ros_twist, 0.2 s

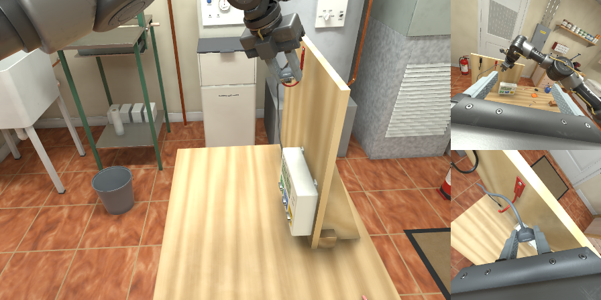R 785 -208 353, 42 -16 -89, 35 -88 32, 31. L 437 60 611, 59 -79 -17, -78 -61 13, 110. Camera 295 -626 619, 49 65 -59, 78 -62 -4

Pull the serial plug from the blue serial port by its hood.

right_twist: {linear: {x: -0.006, y: 0.006, z: -0.131}, angular: {x: 0.00, y: 0.00, z: 0.00}}
right_gripper: {position: 0.000}
left_twist: {linear: {x: 0.000, y: 0.000, z: 0.000}, angular: {x: 0.00, y: 0.00, z: 0.00}}
left_gripper: {position: 0.110}
